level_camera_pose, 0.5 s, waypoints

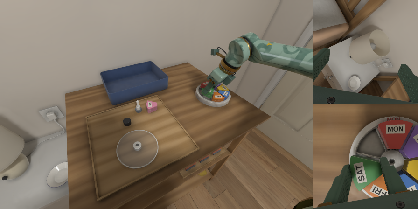R 236 358 488, -21 95 25, 77 0 63, 45. L -527 56 -40, -55 66 51, 30 -42 86, 110. Base. Head -25 43. Camera 1222, 0 68 73, 100 0 0
R559590372479595525577500563045 L368514240445566551530458586110 B500500500 E500500

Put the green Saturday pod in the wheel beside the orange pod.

R559593372479595525577500564044
